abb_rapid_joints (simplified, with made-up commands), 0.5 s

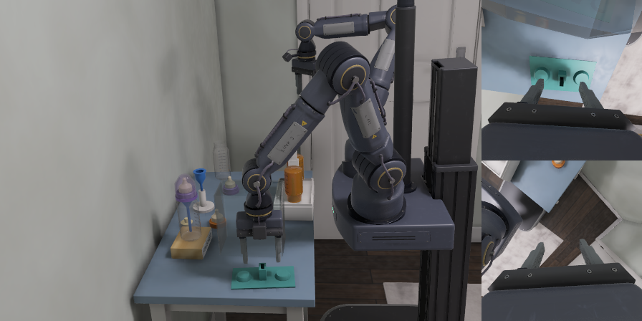R joints -17 -23 -25 111 -29 86 -52, 278 -379 1080, 0 0 -100, 71 -71 0, 70. L joints 22 17 -4 116 -26 40 -92, 387 370 863, 0 0 -100, -100 -9 0, 71. Torso joints 487. Base. Camera 249 1444 1571, 15 -91 -38, -99 -13 -7
T_ROB_R: MoveAbsJ [-16.7,-23.2,-25.1,110.8,-29.4,86.5,-51.5], v10, fine, tool0;
T_ROB_R: g_MoveTo 70.2;
T_ROB_L: MoveAbsJ [22.0,17.5,-3.7,115.7,-25.9,39.5,-91.5], v10, fine, tool0;
T_ROB_L: g_MoveTo 70.7;
Set_torso [487.0];
Set_base [0.0,0.0,0.0];

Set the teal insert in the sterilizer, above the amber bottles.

T_ROB_L: MoveAbsJ [22.5,18.9,-4.1,115.7,-26.4,38.0,-91.5], v20, fine, tool0;
T_ROB_L: g_MoveTo 34.7;
Set_base [-0.2,0.1,0.0];
